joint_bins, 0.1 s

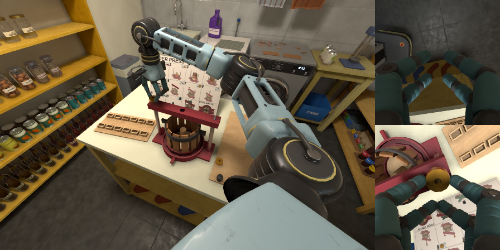R joints 93 49 -77 76 -92 104 -154, 551 -317 1087, 1 1 -100, 100 1 1, 28, tips 19 -21 131, 19 23 131, -19 7 126, -19 -7 126. L joints 113 68 -100 86 -83 102 26, 484 420 1106, 0 1 -100, 99 15 0, 16, tips 19 16 131, 19 -16 131, -19 -15 131, -19 16 131. Torso joints 726. Base. Head -45 46. Camera 112 -56 1427, 49 -49 -72, -70 -71 0

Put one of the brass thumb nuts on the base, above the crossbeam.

132 126 129 125 129 132 127 90 128 125 128 128 130 128 128 134 129 128 122 129 128 129 131 144 132 128 129 36 128 128 128 128 128 128 128 128 128 128 128 128 128 128 128 128 128 128
